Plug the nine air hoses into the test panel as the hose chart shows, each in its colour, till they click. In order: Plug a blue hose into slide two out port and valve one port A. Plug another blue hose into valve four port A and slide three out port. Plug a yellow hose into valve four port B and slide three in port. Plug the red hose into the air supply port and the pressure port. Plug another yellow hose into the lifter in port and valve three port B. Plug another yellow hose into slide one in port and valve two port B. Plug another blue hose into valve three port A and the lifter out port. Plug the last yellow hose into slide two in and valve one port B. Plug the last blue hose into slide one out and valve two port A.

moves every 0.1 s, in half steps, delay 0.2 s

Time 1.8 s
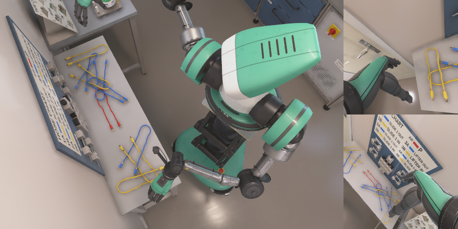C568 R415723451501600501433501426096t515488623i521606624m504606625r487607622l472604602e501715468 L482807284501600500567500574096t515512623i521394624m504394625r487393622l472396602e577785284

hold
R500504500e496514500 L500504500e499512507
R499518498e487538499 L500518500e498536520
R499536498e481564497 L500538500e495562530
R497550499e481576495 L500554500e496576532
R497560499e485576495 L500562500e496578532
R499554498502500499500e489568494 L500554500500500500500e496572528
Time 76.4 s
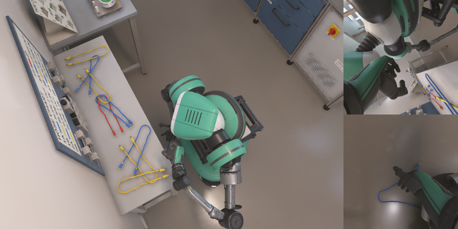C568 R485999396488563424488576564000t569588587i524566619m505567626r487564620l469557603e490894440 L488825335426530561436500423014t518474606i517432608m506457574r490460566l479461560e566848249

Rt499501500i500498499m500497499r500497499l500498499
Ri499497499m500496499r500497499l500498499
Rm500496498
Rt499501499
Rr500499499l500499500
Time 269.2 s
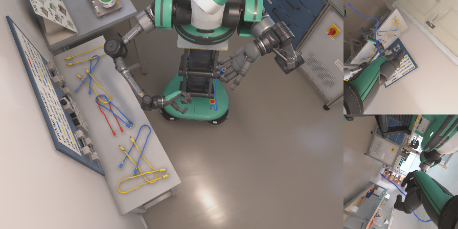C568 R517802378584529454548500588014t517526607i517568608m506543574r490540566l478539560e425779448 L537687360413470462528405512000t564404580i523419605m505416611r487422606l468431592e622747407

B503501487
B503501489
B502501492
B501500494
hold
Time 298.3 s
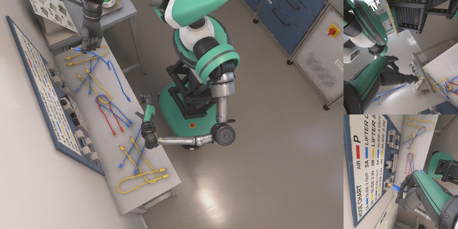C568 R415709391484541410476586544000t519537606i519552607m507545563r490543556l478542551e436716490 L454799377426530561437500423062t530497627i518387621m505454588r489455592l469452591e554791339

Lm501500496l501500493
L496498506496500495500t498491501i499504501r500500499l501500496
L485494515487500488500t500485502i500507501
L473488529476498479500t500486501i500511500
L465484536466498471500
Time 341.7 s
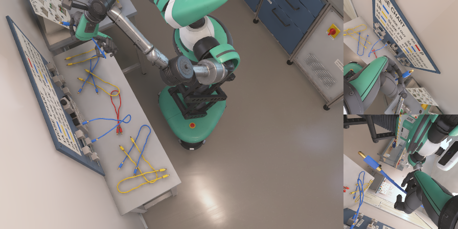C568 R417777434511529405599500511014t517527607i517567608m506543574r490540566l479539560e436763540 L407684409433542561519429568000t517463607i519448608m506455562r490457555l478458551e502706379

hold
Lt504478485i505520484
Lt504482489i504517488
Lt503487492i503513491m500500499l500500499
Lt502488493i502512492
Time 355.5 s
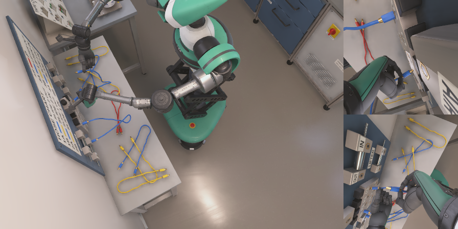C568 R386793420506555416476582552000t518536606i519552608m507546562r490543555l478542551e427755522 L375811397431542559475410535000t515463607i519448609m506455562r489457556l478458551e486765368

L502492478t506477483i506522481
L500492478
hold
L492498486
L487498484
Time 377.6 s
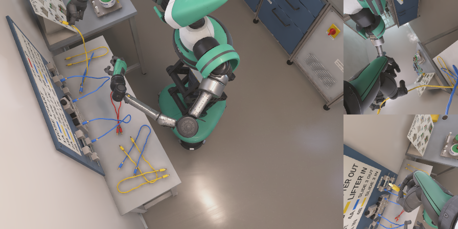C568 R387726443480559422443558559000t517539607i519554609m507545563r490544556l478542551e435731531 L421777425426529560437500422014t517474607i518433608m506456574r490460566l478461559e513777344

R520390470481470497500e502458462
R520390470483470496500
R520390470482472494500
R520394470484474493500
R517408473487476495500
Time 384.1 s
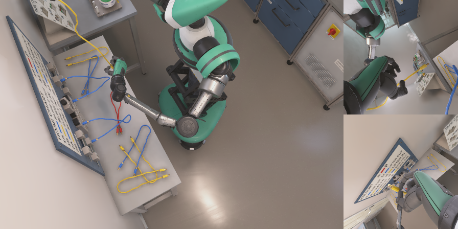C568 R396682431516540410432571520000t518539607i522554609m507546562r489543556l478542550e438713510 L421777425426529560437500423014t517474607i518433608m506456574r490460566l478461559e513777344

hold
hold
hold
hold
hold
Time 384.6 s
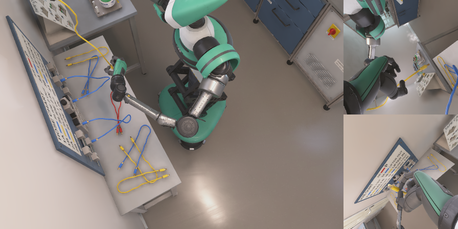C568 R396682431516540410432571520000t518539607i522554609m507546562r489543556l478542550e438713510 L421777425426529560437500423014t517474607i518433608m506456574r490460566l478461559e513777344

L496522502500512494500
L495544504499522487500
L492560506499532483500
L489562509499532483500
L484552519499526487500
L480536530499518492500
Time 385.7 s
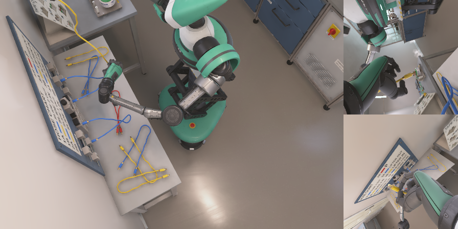C568 R396682431516540410432571520000t518539607i522554609m507546562r489543556l478542550e438713510 L416793433450538577419510442014t517474607i518433608m506456574r490460566l478461559e496779359

hold
L500498500
hold
L497498503509498505500
L498500505518498512500
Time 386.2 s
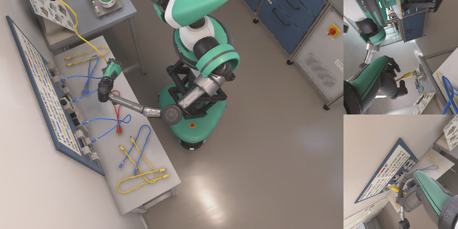C568 R396682431516540410432571520000t518539607i522554609m507546562r489543556l478542550e438713510 L415793434449539577419510442014t517474607i518433608m506456574r490460566l478461559e496779359

L496504506524498516500
L496502506525496520500
L496502506524496516500
L498500505518496512500
L497498503509498507500
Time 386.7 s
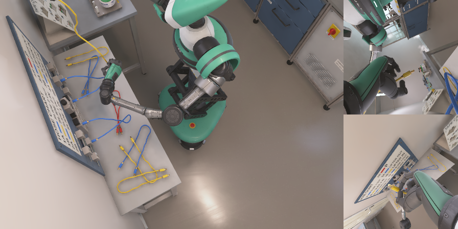C568 R396682431516540410432571520000t518539607i522554609m507546562r489543556l478542550e438713510 L414793435444517581419510442014t517474607i518433608m506456574r490460566l478461559e499787361

L499498503503500503500
hold
hold
hold
L498500501t500498500
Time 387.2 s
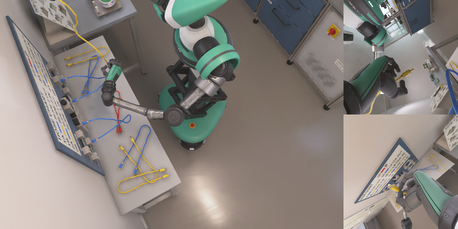C568 R396682431516540410432571520000t518539607i522554609m507546562r489543556l478542550e438713510 L414793436443512581419511442014t517474607i518433608m506456574r490460566l478461559e499789362

L498502501t500495498i500505498m500500499r500500499l501500499
Lt500498500i500502500m499500500r501500500l501500500
L501500502501500502500t500496500i500504501r500499500
Li500504501m500500501r500500501
hold
L500500500t500498500i501505500
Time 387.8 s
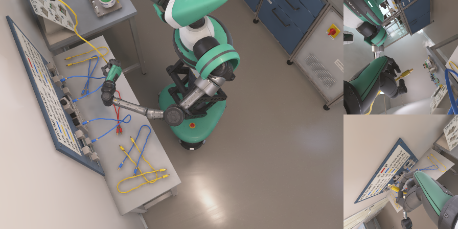C568 R396682431516540410432571520000t518539607i522554609m507546562r489543556l478542550e438713510 L413793436443512581419510442006t517468606i518438608m506457574r490460566l479461559e499789362

Lt500498500i500505500
Lt500497500i500505500
Lt500497500i500505500
Lt500497500i501505500
Lt500497500i501505500
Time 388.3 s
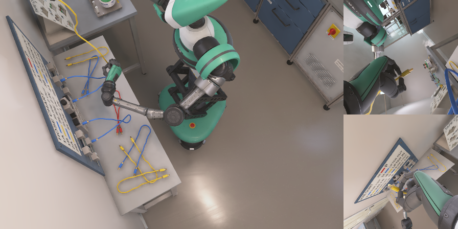C568 R396682431516540410432571520000t518539607i522554609m507546562r489543556l478542550e438713510 L413793436443512581419510442000t517465607i518444608m506456574r490460567l479461559e499789362

Lt501497498i501505497r500500499
Lt502487492i503513491m500500497r500500497l500500498
Lt503479486i504520484
Lt503478485i505521484m500500497r500500497l501500497
Lt503479486m500500497r500500497
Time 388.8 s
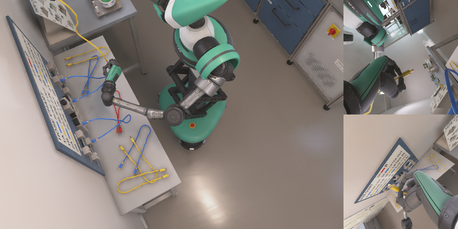C568 R396682431516540410432571520000t518539607i522554609m507546562r489543556l478542550e438713510 L413793436443512581419510442000t518463606i519447608m506456572r490460564l479461558e499789362

Lt502483490i504517488m500500497r500500497l501499497
Lt502487493i503514492m500500497r500500497
Lt501490495i502510494m500500497r500500497l500500498
Li502511494m500500497r500500497l500500498
Lm500500497l500500498
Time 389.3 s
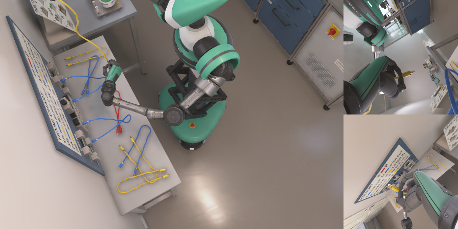C568 R396682431516540410432571520000t518539607i522554609m507546562r489543556l478542550e438713510 L413793436443512581419510442000t518463606i519447608m507456568r490460560l479460554e499789362

hold
L500498500m500500497r499499498l500499499
hold
L500498500499500498500
L500498500m500499499r500498499l500499499
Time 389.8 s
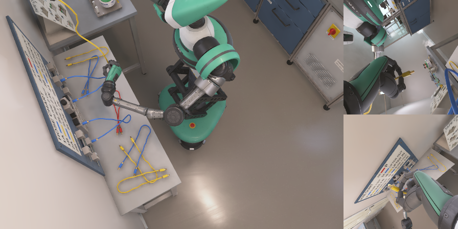C568 R396682431516540410432571520000t518539607i522554609m507546562r489543556l478542550e438713510 L413793436443512581419510442000t518464606i520447608m507456563r490459557l479459552e499789362

hold
hold
R494530502503504497500 L498502479487500512500
R487564505504508494500 L498506458475500523500
R478598509504512490500 L495510435462500535500
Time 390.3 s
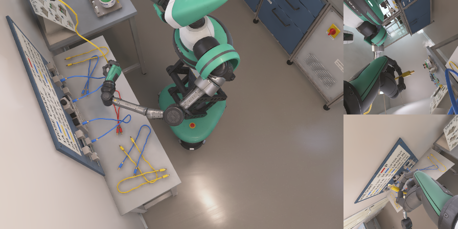C568 R395684431515541410433571520000t518539607i522554609m507546562r489543556l478542550e437714511 L413793435443513581419507442000t518464606i520447608m507455562r490458556l478458551e499788362

R475614513504514488500t501514491i499487491m500499500l501500501 L496512426456500540500
R473626513504514488500t502516490i500485490 L494512418453500543500
R473628513506514489500t502518488i501483488e492560555 L494512418451500544500
R472628511506514489500t503520486i503481486e496554547 L494514418451500544500
R474626511505514487500t504522484i504479484e501550545 L494512418451500544500
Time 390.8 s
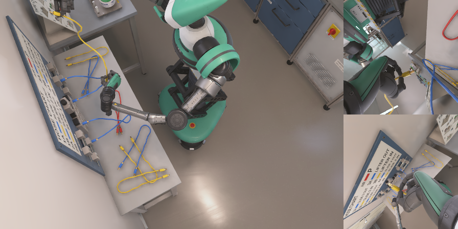C568 R389713434508543410442576530000t517539607i519554609m507545562r489543556l478542551e433729524 L411797416437521575425459448000t518464606i520447608m507455562r490458556l478458551e504780352

R474626511505516487500t504523483i505478483 L494514418451500544500
R472628511505516487500 L490520424450498542500
R472626511506516489500t504521486i504480485 L479528444451498544500
R472628511506514489500t503517489i503483488r500500499 L466544469453500543500t501488493i501512492r500499500
R472628511505514487500t503513492i503487491m500501499l500500499 L448566506453500543500t501487493i502513492
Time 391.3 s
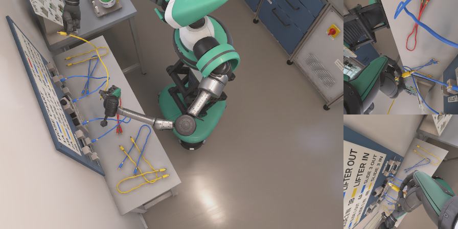C568 R382745437501546411455580541000t517539607i519554609m507545562r489543556l478542551e433741533 L408801397427525564450417475000t518464606i520447608m507455562r490458556l478458551e512774344

R470626512504516488500t502511493i502488492 L432580535454498541500t502484491i502515490
R472624511504516490500t502513493i502487492 L425584550457498537500t502482489i503517488
R474614511504514490500m500500501l500500501e500526504 L425576544462498535500t502480488i504518487
R482590508503510492500t502512492i502488492e497516499 L426554524474498526500t503479486i505520485
R487562505502508495500t502513492i501487492e501510502 L428532499485498515500t503478485i505521484
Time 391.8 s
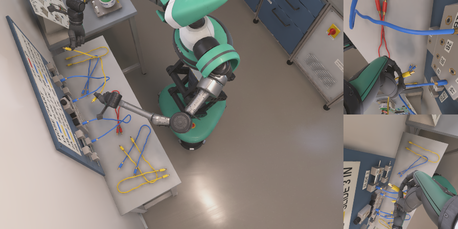C568 R374779440494550414470582549000t517539607i520555609m507546562r489543555l478542550e433750537 L390821403419520556484402513000t518463606i519447608m507455562r490457556l478458551e505778350

R494532502t502515490i502485490 L434512482
R499512503t502512493i502488492l501500500 L445502477
R501502502502500499500 L468502485
L487498495t503480487i505520485
Lt502484490i504516489r499499499
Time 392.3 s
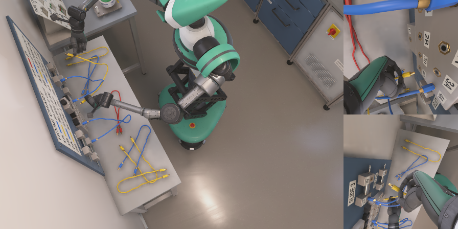C568 R373786441493551414473582551000t516539607i519555609m507546563r489543555l478542551e433752537 L377824399418519554488402517000t518463606i519447608m507455562r490457556l478458551e495779361

Lt501488493i502512492m500499499r499499498l500499499
R502498499 Lt501489495i502511494
Li502511493r500500499
Lt501489494m500500501r500500501l500501501
R502498499
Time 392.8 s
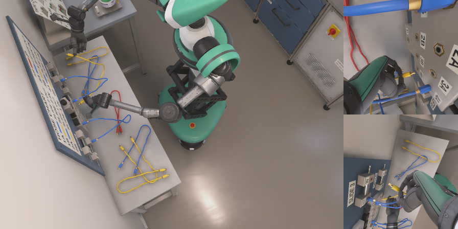C568 R373785441493551414473582551000t516539607i519555609m507546563r489543555l478542551e433752536 L377824399418519554488402517000t518464607i520447608m507454561r490456555l478457550e495779361

hold
R502498499
hold
hold
hold
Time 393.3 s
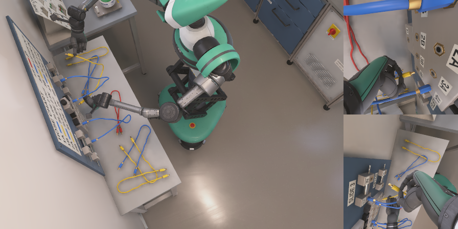C568 R373785440493551414473582551000t516539607i519555609m507546563r489543555l478542551e433752536 L377824399418519554488402517000t518464606i520447608m507454562r490456556l477458551e495779361

hold
hold
hold
hold
hold
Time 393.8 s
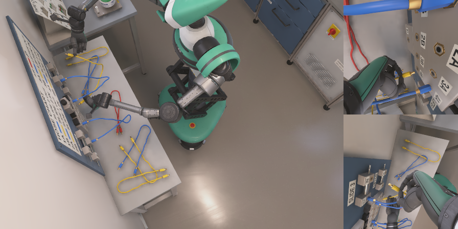C568 R373785440493551414473582551000t516539607i519555609m507546563r489543555l478542551e433752536 L377824399418519554488402517000t518464606i520447608m507454562r490456556l477458551e495779361

hold
hold
hold
hold
hold
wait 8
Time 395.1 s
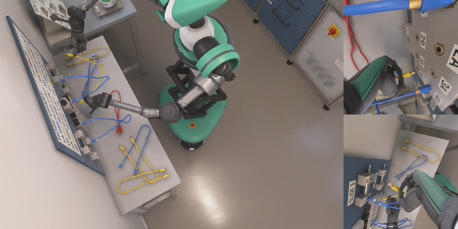C568 R373785440493551414473582551000t516539607i519555609m507546563r489543555l478542551e433752536 L377824399418519554488402517000t518464606i520447608m507454562r490456556l477458551e495779361

hold
hold
hold
hold
hold
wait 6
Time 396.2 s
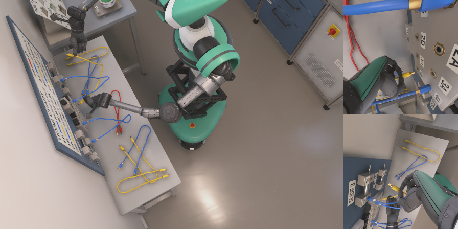C568 R373785440493551414473582551000t516539607i519555609m507546563r489543555l478542551e433752536 L377824399418519554488402517000t518464606i520447608m507454562r490456556l477458551e495779361

hold
hold
hold
hold
hold
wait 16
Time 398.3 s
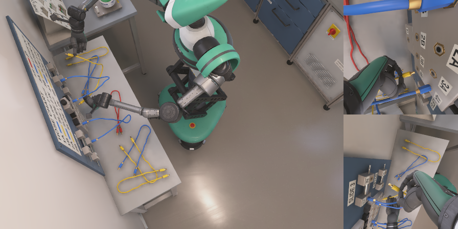C568 R373785440493551414473582551000t516539607i519555609m507546563r489543555l478542551e433752536 L377824399418519554488402517000t518464606i520447608m507454562r490456556l477458551e495779361

hold
hold
hold
hold
hold
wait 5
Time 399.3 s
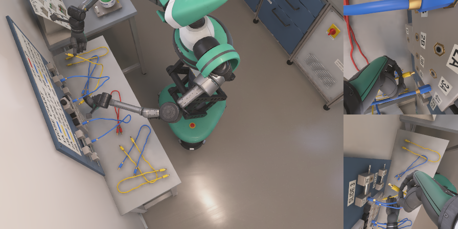C568 R373785440493551414473582551000t516539607i519555609m507546563r489543555l478542551e433752536 L377824399418519554488402517000t518464606i520447608m507454562r490456556l477458551e495779361

hold
hold
hold
hold
hold
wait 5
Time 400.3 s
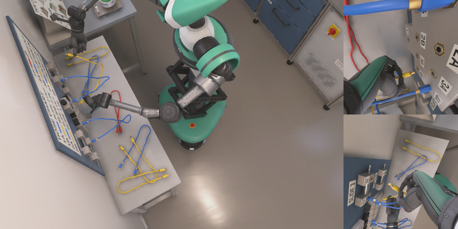C568 R373785440493551414473582551000t516539607i519555609m507546563r489543555l478542551e433752536 L377824399418519554488402517000t518464606i520447608m507454562r490456556l477458551e495779361

hold
hold
hold
hold
hold
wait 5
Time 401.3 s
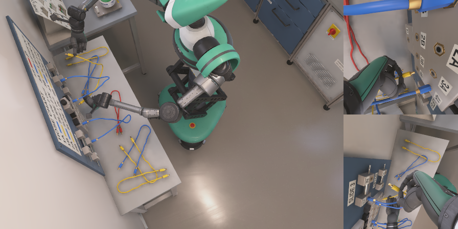C568 R373785440493551414473582551000t516539607i519555609m507546563r489543555l478542551e433752536 L377824399418519554488402517000t518464606i520447608m507454562r490456556l477458551e495779361

hold
hold
hold
hold
hold
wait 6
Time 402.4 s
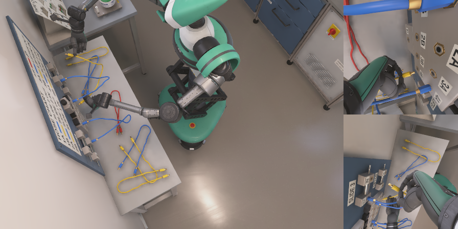C568 R373785440493551414473582551000t516539607i519555609m507546563r489543555l478542551e433752536 L377824399418519554488402517000t518464606i520447608m507454562r490456556l477458551e495779361

hold
hold
hold
hold
hold
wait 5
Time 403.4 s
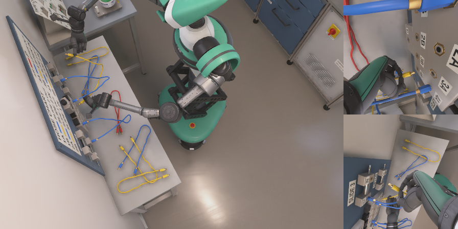C568 R373785440493551414473582551000t516539607i519555609m507546563r489543555l478542551e433752536 L377824399418519554488402517000t518464606i520447608m507454562r490456556l477458551e495779361

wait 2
L498500501502496495500
L494502502506492489500
L492504506508490484500
L490504506509490481500
L492504506508490484500
